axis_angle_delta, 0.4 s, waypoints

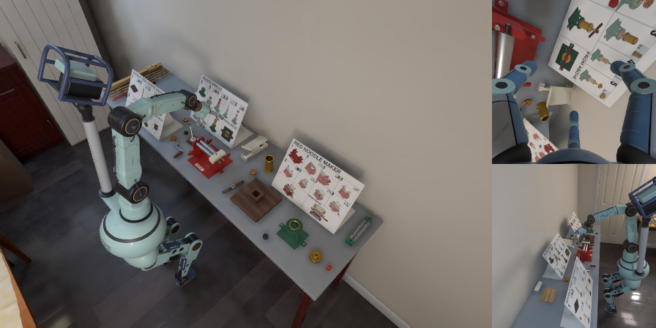R 520 70 253, 54 7 -84, 84 -6 54, 121, tips 0 -69 147, 59 34 147, -59 34 147. Base. Camera -246 -1037 1396, 44 48 -76, 72 -69 -2

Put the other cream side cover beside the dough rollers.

position: 0.0 0.0 0.0; gripper: 12.1; index: 0.0 0.0 0.0; middle: 0.0 0.0 0.0
base: 1.5 7.1 0.0
